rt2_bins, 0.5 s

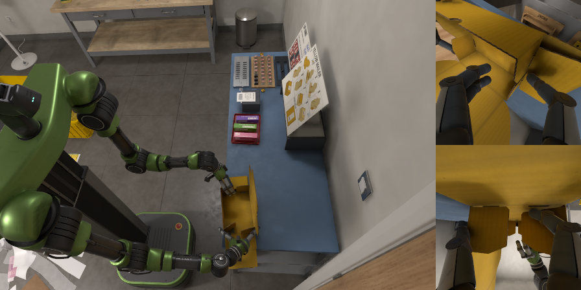R 596 -41 830, 5 82 -58, -99 -1 -11, 126, tips 0 -81 144, 12 42 146, -12 100 130. L 549 147 869, 50 -47 -73, -9 81 -58, 60, tips 0 40 145, 12 -37 147, -12 -37 146. Base. Camera 620 -424 2155, -10 54 -83, 100 4 -9

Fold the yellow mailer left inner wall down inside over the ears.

0 128 128 128 128 128 128 12 128 128 128 128 128 128 128 128 128 129 120 127 152 130 128 138 128 126 128 128 128 128 128 128 128 128 128 128
